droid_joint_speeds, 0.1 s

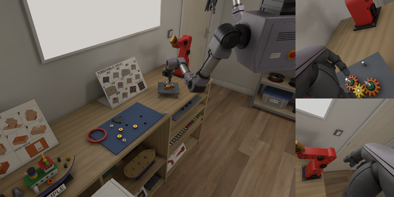R joints 78 -23 73 161 115 -172, 622 38 645, 0 0 -100, 100 0 0, 96, tips 15 -12 123, 26 105 124, 5 106 125, -16 106 122, -40 102 103. L joints 13 11 87 13 -63 -4, 561 339 133, 0 0 -100, -100 6 0, 20, tips 15 -22 124, 23 -71 126, 5 -44 74, -11 -40 66, -27 -38 59. Torso joints 762. Base. Camera -838 778 891, 82 -15 -54, -18 -98 0

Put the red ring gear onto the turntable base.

[0.00, 0.00, 0.00, 0.00, 0.00, 0.00, 0.00, 0.000, 0.000, 0.000, 0.000, 0.000, 0.000, 0.000, 0.000, 0.000, 0.000, 0.000, 0.000, 0.000, 0.000, 0.000, 0.00, 0.00, 0.00, 0.00, 0.00, 0.00, 0.78, 0.000, 0.011, 0.000, -0.006, -0.012, 0.000, 0.000, 0.000, 0.000, 0.000, 0.000, 0.000, 0.000, 0.000, 0.000, 0.000, 0.000, 0.000, 0.00]
